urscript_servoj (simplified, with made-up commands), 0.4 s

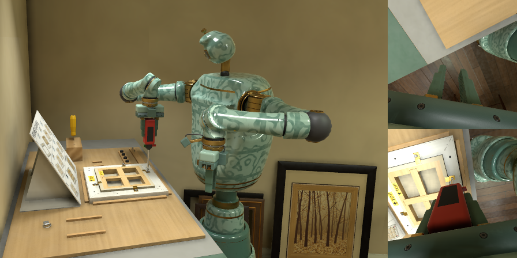R joints 89 35 -72 128 -135 132 144, 342 -118 1087, 0 0 -100, -99 17 0, 42. L joints 102 84 -95 121 -125 111 -49, 365 398 1044, 0 0 -100, -77 -63 0, 24. Torso joints 364. Base. Camera 944 1240 1450, -50 -83 -22, -86 51 5
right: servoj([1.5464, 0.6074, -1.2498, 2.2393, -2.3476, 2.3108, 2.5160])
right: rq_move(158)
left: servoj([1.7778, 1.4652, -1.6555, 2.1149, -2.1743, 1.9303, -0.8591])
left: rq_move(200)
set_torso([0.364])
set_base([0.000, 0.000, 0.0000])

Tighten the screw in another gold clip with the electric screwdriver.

right: servoj([1.5315, 0.6093, -1.2591, 2.2428, -2.3601, 2.2995, 2.5210])
right: rq_move(182)
set_base([0.000, 0.000, 0.0004])
